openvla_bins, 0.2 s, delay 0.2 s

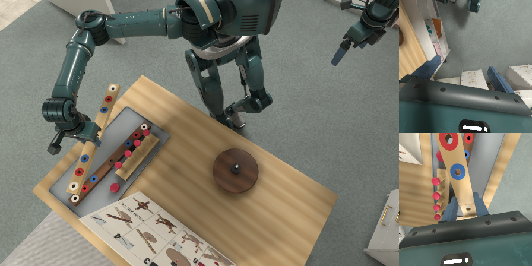R -355 29 853, 1 42 91, -98 -18 10, 36. L 470 -253 817, 2 40 91, 83 -52 21, 110. Base. Camera 965, -2 -40 -91

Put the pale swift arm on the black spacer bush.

167 127 130 126 119 108 60 128 128 128 128 128 128 255 128 128 128
